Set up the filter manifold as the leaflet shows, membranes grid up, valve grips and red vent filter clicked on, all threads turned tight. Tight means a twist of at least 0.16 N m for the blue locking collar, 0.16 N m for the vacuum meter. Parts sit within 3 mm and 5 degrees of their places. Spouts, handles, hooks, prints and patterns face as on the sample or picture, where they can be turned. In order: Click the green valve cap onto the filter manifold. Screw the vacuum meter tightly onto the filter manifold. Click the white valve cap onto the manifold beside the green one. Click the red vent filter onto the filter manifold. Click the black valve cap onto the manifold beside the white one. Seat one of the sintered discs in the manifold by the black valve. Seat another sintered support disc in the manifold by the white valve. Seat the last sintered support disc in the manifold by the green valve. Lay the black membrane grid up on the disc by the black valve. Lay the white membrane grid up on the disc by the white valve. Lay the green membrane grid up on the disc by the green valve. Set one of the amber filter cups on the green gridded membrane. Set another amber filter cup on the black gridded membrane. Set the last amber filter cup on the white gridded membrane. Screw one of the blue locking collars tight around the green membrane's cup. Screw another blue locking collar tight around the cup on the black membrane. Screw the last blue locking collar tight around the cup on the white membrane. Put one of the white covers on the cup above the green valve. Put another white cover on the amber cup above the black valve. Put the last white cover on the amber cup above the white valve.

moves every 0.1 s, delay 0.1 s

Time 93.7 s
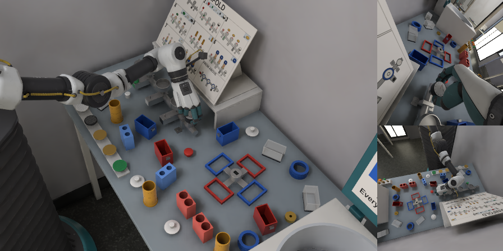C548 R505774510502600501543500410036t515521624i525571625m506573625r490543555l478542551e430716481

R498498499
hold
hold
hold
R497497498499497500500t500511498i499495499m500494498
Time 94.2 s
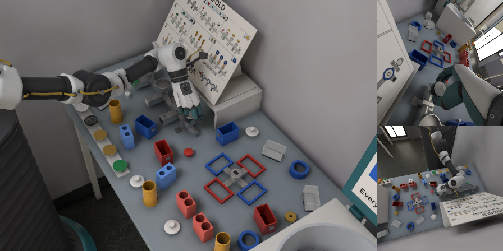C548 R505774510501600501543500410036t515521624i525571625m506573625r490543555l478542551e430716482

R495497497499492501500t500502500i500499500m500499500
R495497497499481501500t500498500i500502500m500502500
R496497498499471501500t498496500i500503500m500504500
R497497498500464500500t498495500i499506500m500505500r500499501l500499501
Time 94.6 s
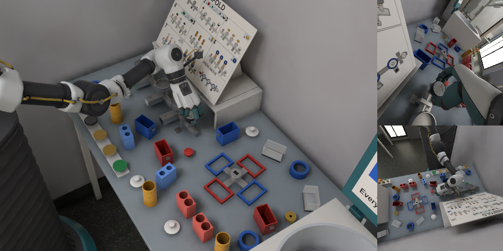C548 R504774510500600500559500419040t516519624i525573626m507575626r490543555l478542551e429721477

R499498499501457500500i499505500r500499502
R499499499500449500500t500498500m500501500r500498506l501498505
R499499499500445500500r500499504l501499504
R499498500500444500500t500501500r500498507
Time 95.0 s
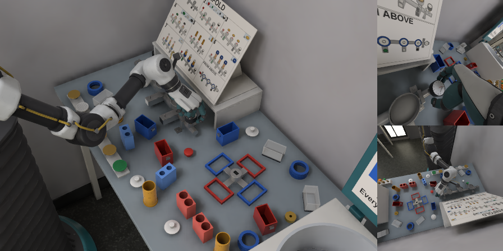C548 R503774509500600499596500472049t515515624i524579626m507579626r490541559l478540554e427733458

R499497500501445500500i500499500r500499505l501499503
R499498500501445500500
R499498500501447501500r500500502l500499503
R499498500501451501500
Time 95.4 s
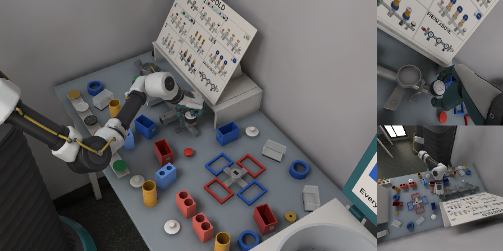C548 R503774509500600499587500549048t515515624i524578626m507578626r490540565l479539557e434731434

R499497500501456500500
R500497500501460500500l500501501
R500498500501463501500
R500498500500463501500
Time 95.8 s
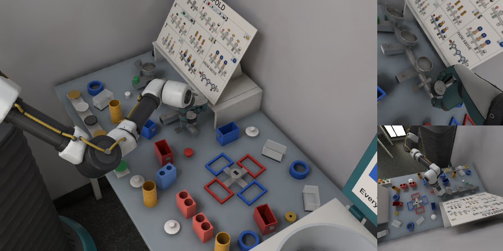C548 R503774509501600499543501590048t515515624i524578626m507578626r490540566l478539559e443721424

R500498500500463501500
R499497501501463500500
R498498501501466500500
R498498500500473500500
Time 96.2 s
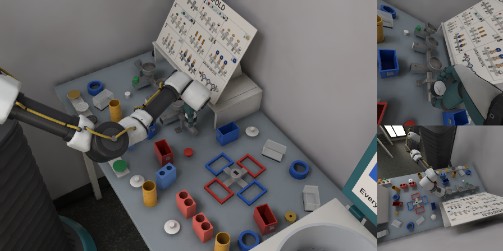C548 R504774509500600500492500600048t515515624i524578626m507578626r490540566l478539559e447716432

R498498500500482500500
hold
R498498499500498500500
hold
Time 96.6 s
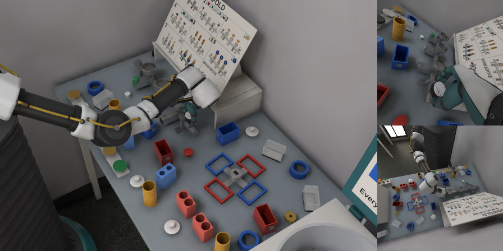C548 R504774510500600500471500596048t515515624i524578626m507578626r490540566l478539559e448714442

hold
R499498499500501500500t500505500i500495500m500495500
R498498500500503500500
R498498500500507500500t500505500i500495500m500495500
R498498499500512499500t500499500i500494500
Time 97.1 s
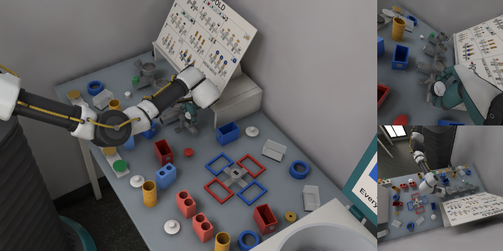C548 R504774509500600500472500596041t515518624i524574626m507575626r490540566l478539559e448714442

R499498498499522499500i500494500m500499500
R499499498499531500500t501504499i499498499m500497499
R500499498500536500500t501511498i499495498m499494498r500500498l501500498
R500499498500538499500t501518497i498492498m499490497r500500497
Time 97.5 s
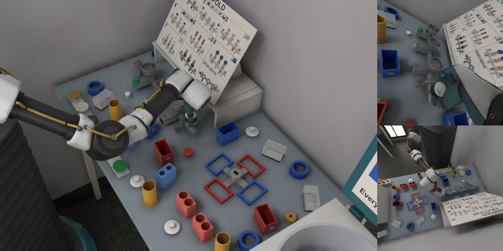C548 R503774510500600499501501600039t515518624i525571626m507574626r490540566l478539559e447717432

R500498499500538499500t501518497i498490498m499489497l501500497
R500498499500538499500t500516497r500500497
R500498498500541499500m500488497r500500497l500500498
R500498498500544499500i499489498r500500497l500500498
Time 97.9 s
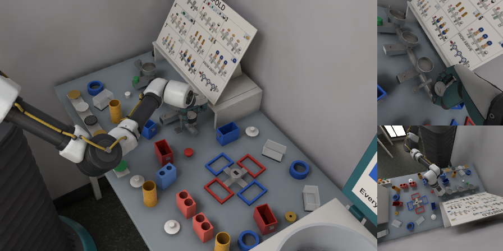C548 R503774510499600500552500586036t516522624i524572625m506574626r490540563l479539557e442722425

R500498498499549499500r500500497l500500498
R500498497499554499500
R500498497499557499500r500501497l500501498
R499498497499559500500
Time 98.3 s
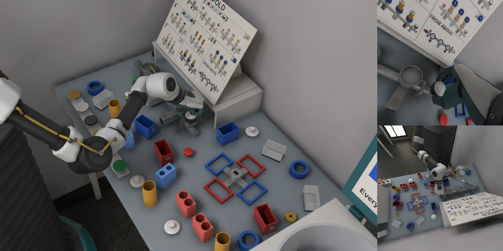C548 R503774510499600501594500534036t516522624i525572626m506574626r491540559l479539554e433732435

R499498497498558500500
R498498497498558500500t497516496m500489496r499501499l500501498
R497498497498554500500
R497497497498545500500
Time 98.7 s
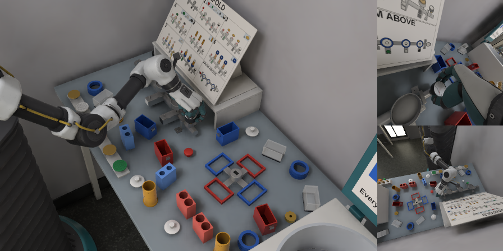C548 R504774510500600501589501454036t517521624i525571626m507573626r490541557l479541552e427732460

R496497497498537500500i498491498m499491497r500501499
R496497497499532500500
R495497497499521500500
hold
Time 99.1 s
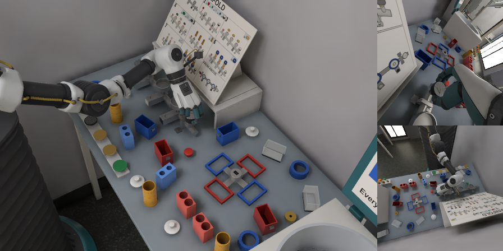C548 R505774510501600501551500414036t516520624i525571625m507573625r490542556l478541551e429719478

R495497497499502501500
hold
hold
R497497499500500500500
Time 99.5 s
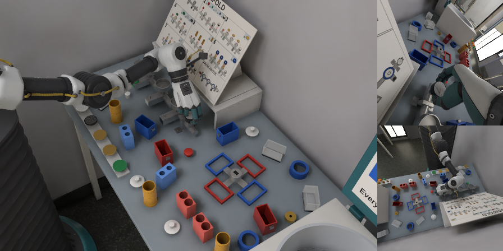C548 R504774510501600501544500410036t516520624i525571625m506573625r490542556l478541551e430716481

hold
R497497498
hold
R498498499500500500500
hold
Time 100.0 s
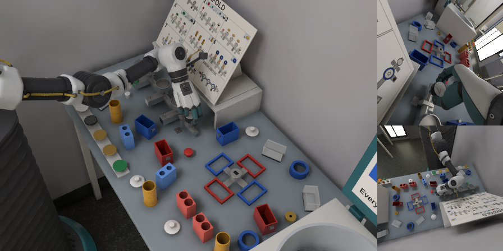C548 R505774510501600501543500410036t515521624i524571625m506573625r490542556l478541551e430716481

hold
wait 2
R498498499500500500500
hold
hold
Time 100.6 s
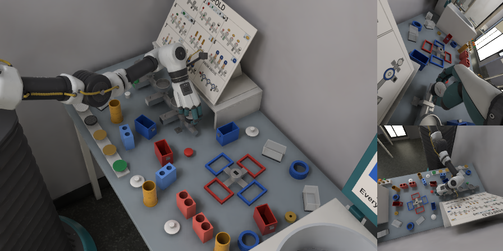C548 R505774510501600501543501410036t515521624i524570625m506573625r490542556l478541551e430716482

hold
R496497498499497500500t499511498i499495499m500494499r500501500
R495497497498492501500t500502500i500499500m500499500r500501500
R495497497499481501500t500498500i500502500m500502500r500499500
R495497497499471501500t498496500i500503500m500504500r500499500
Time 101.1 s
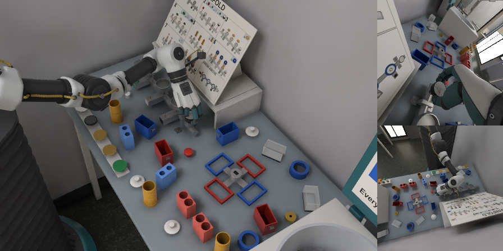C548 R504774510500600500550500413038t517520625i525572626m506574626r490543556l478541551e429718480

R496498497500464500500t498495500i500507500m500506500r500499501l500499501
R498498499500457500500i499506500m500503500r500499504l501498503
R499498500500449500500t500498500l500499505
R500498500500446500500i499501500r500499506l500499504
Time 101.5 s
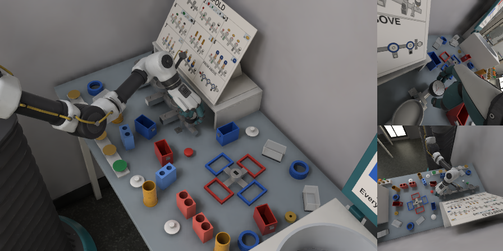C548 R503774509500600500588500453049t515515625i524579626m506579626r490541559l479540553e427731464

R499498499501444500500i500499500
R499498499501445500500r500500504l500500502
R499498500501445500500r500500502
R499498500501448500500r500500502l501500502
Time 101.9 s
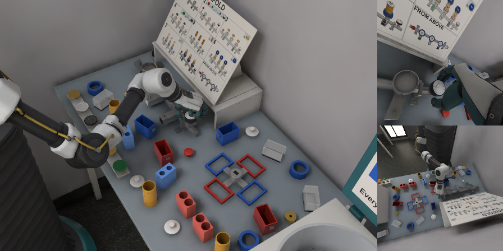C548 R504774509500600499595500531049t515515624i524579626m506579626r490540564l478539557e431733439

R499497500501451501500
R499497500501456501500l500500502
R500497501501460500500r500500501l500500502
R500498500500462500500
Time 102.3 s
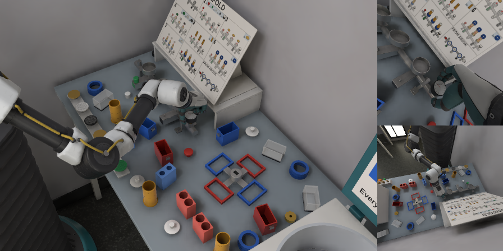C548 R503774509500600499554500584049t515515624i524578626m506579626r490540566l479539559e441723425

R500498500500463501500
R500498500500463501500
R500498500501463500500
R499498501501466500500
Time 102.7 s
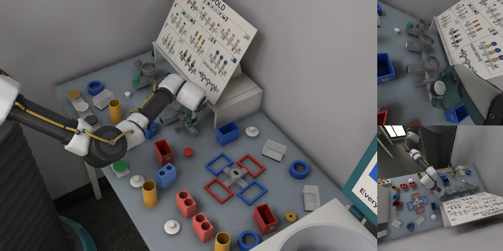C548 R504774509500600499504501600049t515515624i524578626m506579626r490540566l479539560e446717429

R498498500500473500500
R497498500500483500500
R497498500500492500500
hold
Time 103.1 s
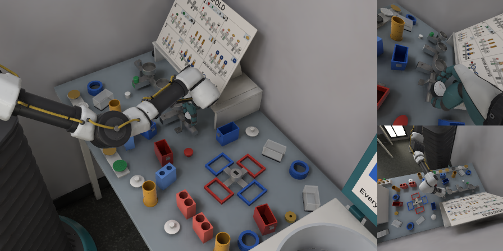C548 R504774509500600500471500596049t515515624i524578626m506579626r490540566l479539560e448715441

hold
hold
R499498499500501500500t500505500i500494500m500494500
R499498499500503500500
R498498499500506500500t500505500i500494500m500494500
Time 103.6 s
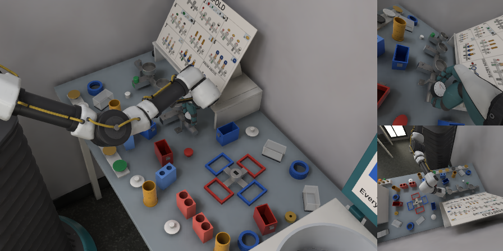C548 R504774509500600500471500596047t515515624i524577626m506577626r490540566l479539560e448714442

R498498499500512500500t500505500i500494500m500499500
R499498498500522499500t501503499i500497499m500497499
R499498498499532499500t502510498i499495499m500494498r500500498l500500498
R499498498500536500500t502517497i498491498m500490497r500500497
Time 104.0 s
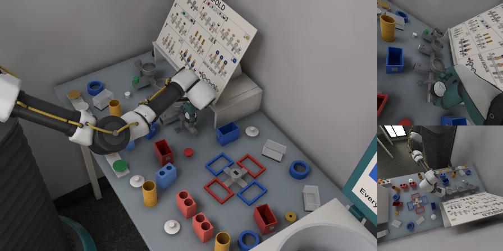C548 R504774509500600500489500599039t514519625i524572626m506574626r490540566l479539560e448716435

R499498499500538500500t502517496i498490497m500488496l501500497
R499498499500537499500i499489497r500500497
R499498499500538499500r500500497l501501497
R499498499500540499500
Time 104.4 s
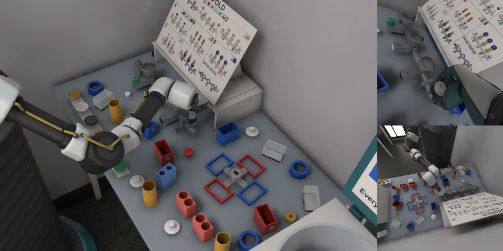C548 R503774510499600500540501592037t515522624i524572625m506574626r490540563l479539557e444720425

R499497499500544499500i498490498r500500497l500500498
R499497498499548499500r500500497l500500498
R499498498499553500500
R499498498499557500500t500515497i498489498r499501498l500501498
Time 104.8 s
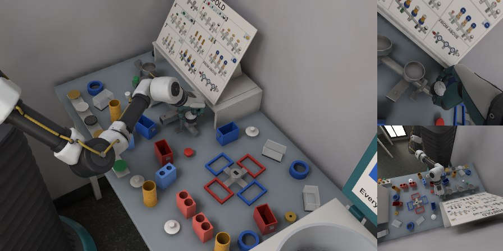C548 R504774510500600500586500552037t516522624i525573625m507574626r491540560l479540554e436729430

R499497498499559499500
R498497498498558499500
R498497497498558500500r500501499l500501499
R497497497499554500500
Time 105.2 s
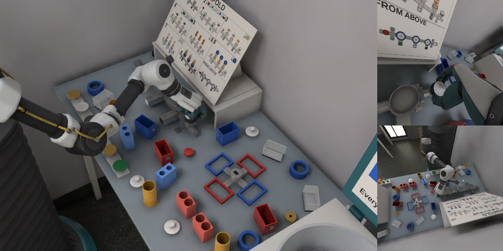C548 R504774510500600501596500473037t516521624i524572625m507573625r490541558l479541552e427734454

R497497497499544500500
R497497498498536500500t499517496i498491498m499491497r500501499l500500499
R497497498498532500500
R496497498499522500500
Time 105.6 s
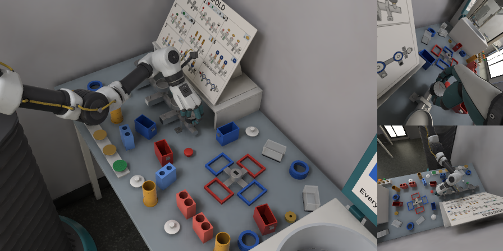C548 R504774510500600501560501420037t516520624i524571625m507573625r490542557l478542551e428723474

R496496498499510501500
hold
hold
R497497498500500500500
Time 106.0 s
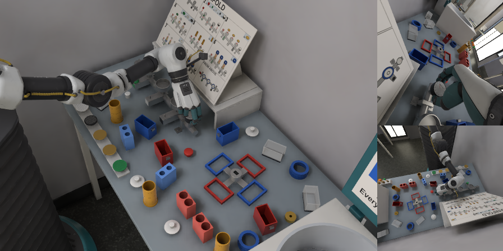C548 R504774510500600500543500410037t516520624i524571625m506573625r490542556l478542551e430716482

hold
hold
Rt498518496i499491498r500501499
Rt498517496i499492498
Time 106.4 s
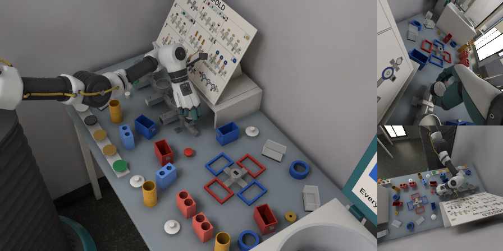C548 R504774510501600501543501410037t516520624i524571625m506573625r490542556l478542551e430716481

R497497498499498500500t499508499i500496499m500496499
R496497498499495500500t501500500i500501500m500501500r500499501
R496497498499486501500t500498500i500503500m500503500
R496497498499474501500t500496500i499504500m500504500
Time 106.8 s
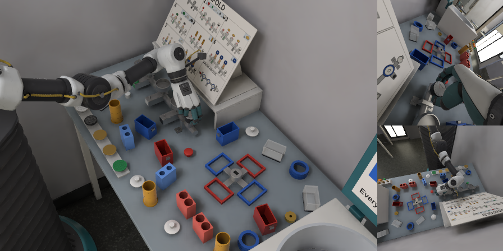C548 R504774510501600500547500412039t517519624i524573625m506574626r490542556l478542551e429717480

R497497498500466500500t499496500i500504500m500504500
R498498499500460500500
R499498500500453500500t499499500i500503500r500499502l500499503
R499498500500447500500r500499506
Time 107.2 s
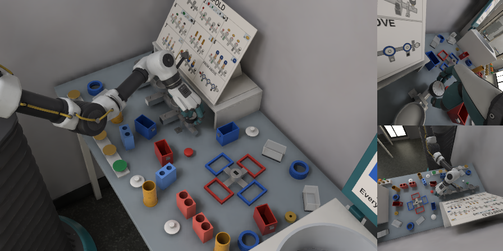C548 R504774509500600500585500447047t516515624i524577625m506578625r490542557l478541551e427730466

R498498499500445500500l501498506
R498498499500445500500l501499504
R499498500501444501500r500500502l500500503
R499498500501446501500r500500502l500500502
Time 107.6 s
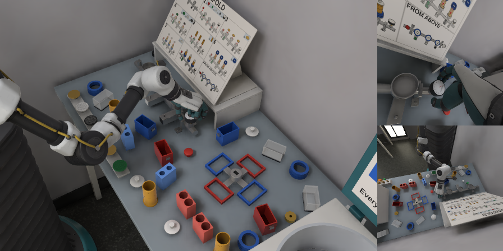C548 R503774509500600499597500523048t515515624i524579625m506578625r490541562l479539557e430734442

R499498500501451501500
R499498500501453500500r500500502l501499502
R500497501501458500500r500500502
R500498500501462501500
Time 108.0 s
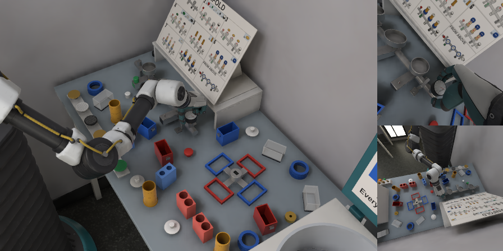C548 R503774509501600499559500581048t515515624i524579625m506578625r490541565l479539559e440725425

R500498500500463501500
R500498500500463500500
R500497500500463500500
R499497500501465501500
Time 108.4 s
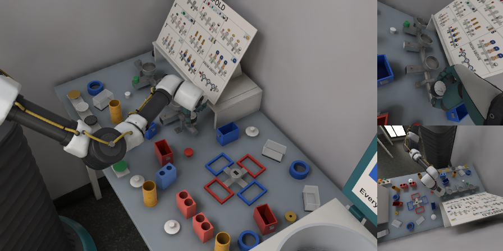C548 R504774509500600499510501600048t515515624i524579625m506578625r490541566l479539559e446718428

R499498501501470501500
R498499500500479500500
R497498500500488500500
hold
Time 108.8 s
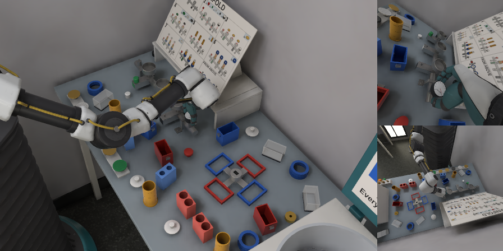C548 R504774509500600500472500596048t515515624i524579625m506578625r490541566l479539559e448715441

hold
hold
R498498499500501499500t500505500i500495500m500495500
R498498499500503499500
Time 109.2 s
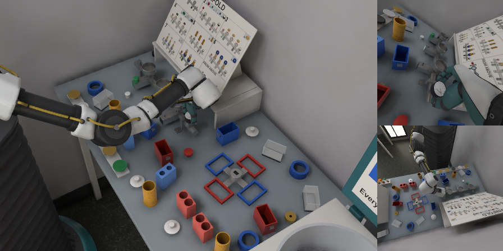C548 R504774509500600500471500596048t515515624i524579625m506578625r490541566l479539559e448714443

R499498499500506500500t500505500i500495500m500495500
R499498500500511500500t500504500i500495500m501500500
R499499499499522500500t500499500i500495500
R499499498499532500500t500502500i500499500m500498500
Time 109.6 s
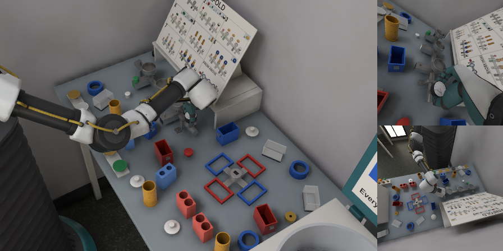C548 R504774509500600500483500598040t515519624i524573626m506575626r490541566l479539559e448715439

R499498498500537499500t501510498i499496499m499493498r500500498l500501499
R499498499500538499500t501517497i499492498m499490497r500500497l500500497
R499498499500538499500t501517496i498490498m500489497l501500497
R500498499501538499500t501517496i498489497m500488496r500500497l501500497
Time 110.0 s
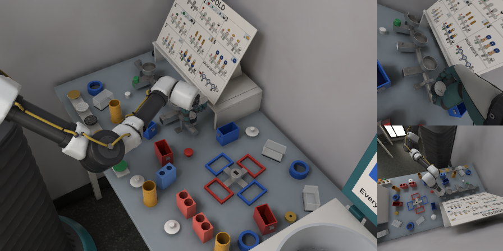C548 R503774509500600499534501594037t515522624i524573625m506575626r490541564l479539557e445719426

R500498499500540499500i498489498r500500497
R500498499500543500500l500500498
R500498499500548500500t500516496m500488497r500500497l500500498
R499498498499554499500
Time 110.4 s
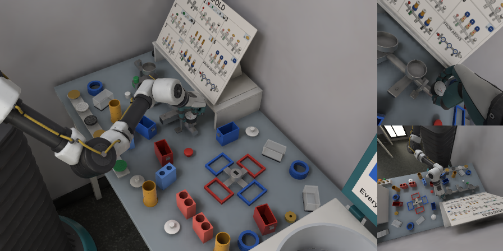C548 R503774510499600501580500559036t516522624i524573626m506575625r491541560l479539555e438727427

R499498498499557499500t499517496r499501497l500501498
R499498498499559500500
R499498497499558500500
R498498497498557500500t498517496r500501498l500501499
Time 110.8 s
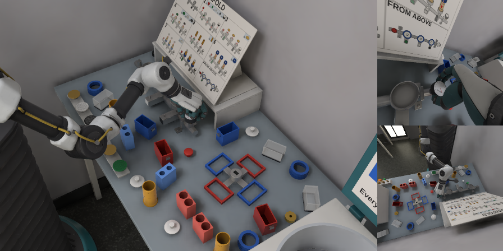C548 R504774510500600501598501483036t517522624i524572626m507574626r490541558l479540552e428734447

R498497497498553500500
R497497497499545500500
R497497497499536500500
R497497497499532500500
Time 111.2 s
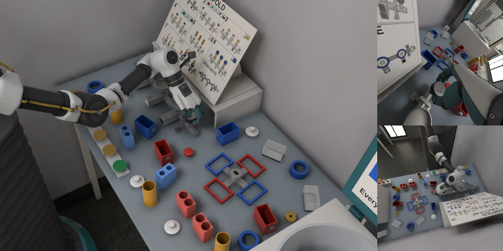C548 R504774510501600501564500423036t517521624i524572626m507574626r490542556l478541552e427726471

R496497497499522501500
hold
hold
hold
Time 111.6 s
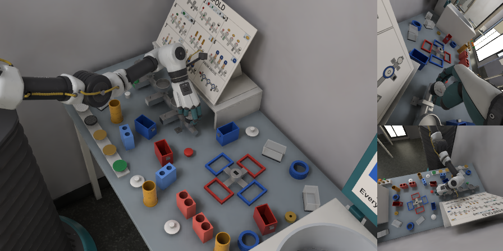C548 R504774510501600500543500410036t516521624i524572626m507573626r490542556l478541551e430716482

R497497498500500500500t497518496i499491498m499490497r500501500l500501499
hold
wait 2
R496497498500497501500t498513498i499494499m500493498
R496497497500492501500t499504500i500498500m500498500
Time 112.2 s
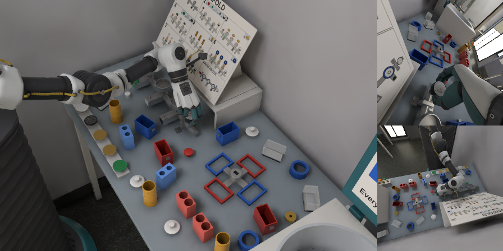C548 R504774510501600500543500410036t516521624i525572626m506573626r490543556l478542551e430716482

R496497497500481501500t500499500i500501500m500501500
R496498498500471501500t499497500i500503500m500503500
R497498498500464501500t499495499i500506499m500505499l500500501
R498498499500456500500t499495499i499506499r500500503l500499501
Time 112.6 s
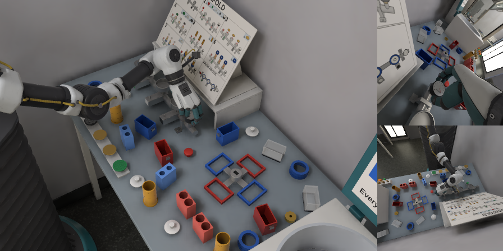C548 R504774510500600500563500423041t517519625i525574626m506575626r490543556l478542551e428725473

R499499499500449500500t499497500i499504500r500499504l501498505
R499500499500446500500t499500500i499501500r500498507l501497505
R500499500500444500500l501499505
R499498500500444501500i500499500m500499500r500500503l500499504
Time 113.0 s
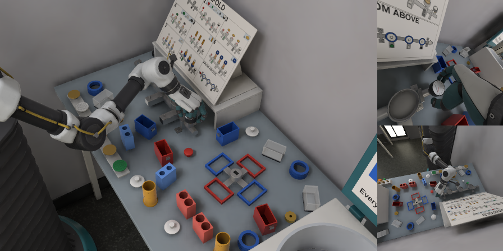C548 R504774509500600500598500480050t515515624i524580625m506579625r490542561l478540555e427734451

R498497500501444501500i500499500r500500502l500500503
R498498500501448501500r500500502
R499498500501451500500
R500498500501455500500r500499501
